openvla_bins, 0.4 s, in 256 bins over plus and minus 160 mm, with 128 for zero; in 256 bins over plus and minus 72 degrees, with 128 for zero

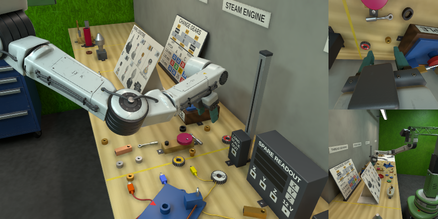R 169 21 1048, 25 69 69, -63 -42 65, 59. Base. Camera 683, 0 -84 -54

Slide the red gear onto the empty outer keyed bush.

181 158 117 130 149 137 159 128 128 128
